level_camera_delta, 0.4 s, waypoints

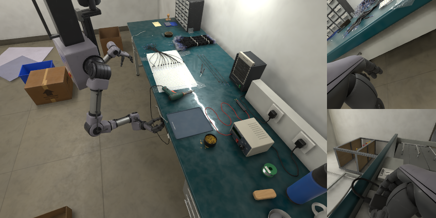R -14 934 756, 82 -51 24, 28 0 -96, 29, tips 16 24 124, 22 69 125, 5 69 125, -12 43 56, -28 41 51. L -352 948 1483, 0 100 0, -80 0 -60, 96, tips 15 12 123, 26 -105 124, 5 -106 125, -16 -106 122, -40 -102 103. Base. Camera 1603, 0 73 68, 100 0 0

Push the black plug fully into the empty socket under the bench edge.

R507497504500499500485t504537486i498481494m500481492r500500500l500500500 L500500500t500500500i500500500m500500500 B500500500
